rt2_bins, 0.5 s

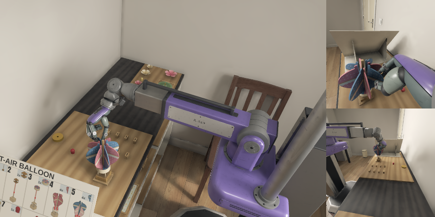R 629 131 213, -36 35 -87, 68 73 2, 13, tips 15 34 122, 24 62 123, 6 62 123, -9 31 78, -19 32 70. Base. Camera 228 800 1026, 17 -76 -63, -94 -32 13

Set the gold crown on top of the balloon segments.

0 177 110 124 117 120 118 178 128 120 128 128 135 128 128 135 128 128 128 128 128 128 128 128 128 128
